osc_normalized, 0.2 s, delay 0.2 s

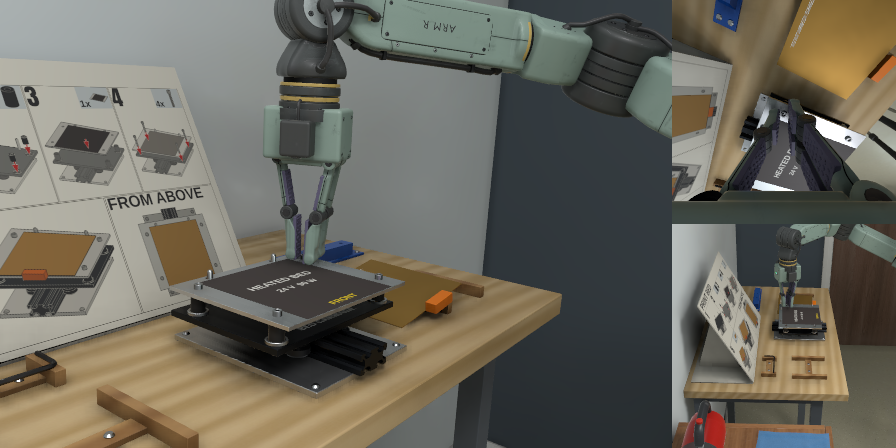R 530 493 83, 0 0 -100, -48 -88 0, 11. Base. Camera -159 628 259, 95 -23 -21, -23 -97 5

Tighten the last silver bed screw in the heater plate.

[0.017, 0.006, 0.002, 0.000, 0.000, 0.610, 0.64, 0.000, 0.000, 0.000]
